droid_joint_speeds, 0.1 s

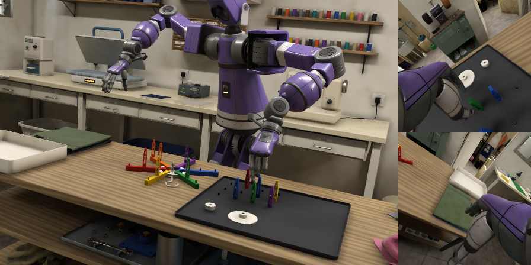R joints 20 116 -35 121 99 -17 3, 371 -389 222, 0 0 -100, 95 30 0, 96, tips 15 -12 123, 21 106 124, 4 106 125, -13 107 122. L joints 99 92 -117 99 45 -33 65, 386 537 95, 0 0 -100, -89 -46 0, 22, tips 15 -21 124, 15 -72 125, 7 -43 74, -10 -40 66. Torso joints 507. Base. Camera 1321 1366 489, -63 -75 -22, -78 62 9

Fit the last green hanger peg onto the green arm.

[-0.01, 0.00, 0.01, 0.00, -0.01, 0.00, 0.01, 0.00, 0.000, 0.000, 0.000, 0.000, 0.000, 0.000, 0.000, 0.000, 0.000, 0.000, 0.000, 0.000, -0.15, -0.13, -0.12, -0.15, -0.28, 0.25, 0.38, 0.83, 0.000, -0.010, 0.000, 0.000, 0.012, 0.000, 0.000, 0.000, 0.000, 0.000, 0.000, 0.000, 0.000, 0.000, 0.000, 0.00]
